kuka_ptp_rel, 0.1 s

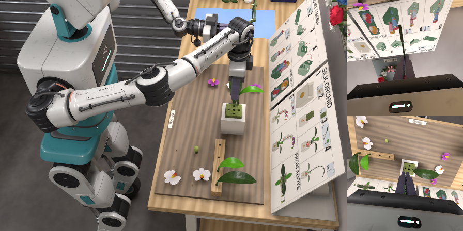R joints 104 -6 -97 45 106 -94 50, 551 32 193, 0 -1 -100, -1 100 -1, 3. L joints 87 79 -117 124 -37 -53 121, 580 351 214, 100 1 0, -1 100 -1, 4. Torso joints 380. Base. Camera 549 -896 1149, -15 64 -75, 99 16 -6

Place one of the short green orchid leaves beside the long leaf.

R: PTP_REL {A1 -1.06, A2 -1.05, A3 -0.34, A4 -0.84, A5 -0.90, A6 0.92, A7 0.06}
R: GRIP(0.2)
L: GRIP(0.0)
